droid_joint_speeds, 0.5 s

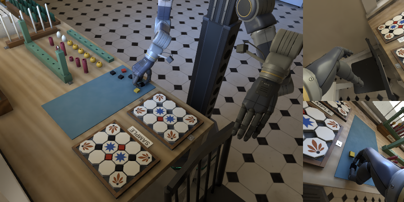R joints -47 -14 6 116 -28 -78 53, 348 -90 5, 0 0 -100, 98 -19 1, 8, tips 17 29 107, 18 61 109, 7 43 74, -10 41 66, -21 39 60. L joints 73 46 -39 112 42 -104 4, 422 420 231, 0 0 -100, -98 -19 0, 96, tips 15 12 123, 21 -106 124, 4 -106 125, -13 -107 122, -28 -104 102. Torso joints 602. Base. Camera 952 539 741, -53 -49 -69, -71 71 4

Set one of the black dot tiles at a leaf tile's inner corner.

[0.00, 0.00, 0.00, 0.01, 0.00, -0.01, -0.01, 1.00, 0.000, 0.008, -0.005, 0.001, -0.004, -0.006, 0.000, 0.000, -0.010, 0.000, 0.000, -0.008, 0.001, 0.001, -0.009, 0.00, 0.00, 0.00, 0.00, 0.00, 0.00, 0.00, 0.00, 0.000, 0.000, 0.000, 0.000, 0.000, 0.000, 0.000, 0.000, 0.000, 0.000, 0.000, 0.000, 0.000, 0.000, 0.000, 0.000, 0.000, 0.000, 0.000]
